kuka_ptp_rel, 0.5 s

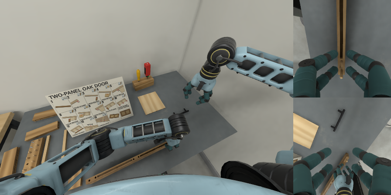R joints 100 70 -90 121 -82 97 6, 400 -268 301, 0 0 -100, -70 -71 0, 38, tips 19 -28 131, 19 27 131, -19 27 131, -19 -28 131. L joints 40 -11 -80 92 -141 106 107, 264 -140 101, 1 1 -100, 96 29 1, 15, tips 19 15 131, 19 -15 131, -19 -16 131, -19 16 131. Torso joints 773. Base. Camera 129 -10 667, 62 -6 -78, -10 -99 0

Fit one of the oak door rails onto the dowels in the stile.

R: PTP_REL {A1 0.01, A2 -0.23, A3 -0.01, A4 -0.07, A5 0.01, A6 0.03, A7 0.16}
R: GRIP(39.0)
L: PTP_REL {A1 7.10, A2 14.51, A3 0.93, A4 11.46, A5 9.57, A6 -1.53, A7 11.45}
L: GRIP(58.4)
L: SET_thumb({thumb_x 0.0, thumb_y 26.8, thumb_z -0.3})
L: SET_index({index_x 0.0, index_y -26.7, index_z -0.1})
L: SET_middle({middle_x 0.0, middle_y -25.9, middle_z -0.1})
L: SET_ring({ring_x 0.0, ring_y 26.5, ring_z 0.0})
